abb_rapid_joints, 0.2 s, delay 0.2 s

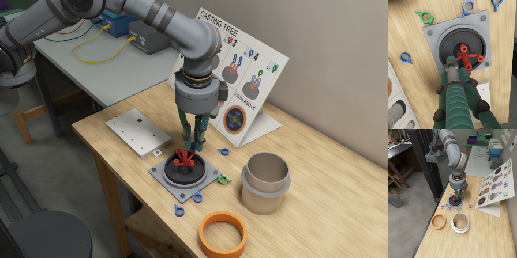R joints 54 -2 50 70 -19 72 -11, 440 -480 958, 0 3 -100, -88 -48 -2, 20. Torso joints 805. Base. Camera 6 -960 1575, 50 56 -66, 75 -66 1
MoveAbsJ [53.8,-2.1,50.0,70.0,-18.7,72.2,-11.3], vmax, fine, tool0;
g_MoveTo 20.2;
Set_torso [804.6];
Set_base [0.0,0.0,0.0];

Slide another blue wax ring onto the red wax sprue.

MoveAbsJ [53.8,-2.1,47.7,67.5,-20.7,78.1,-13.2], vmax, fine, tool0;
g_MoveTo 13.2;
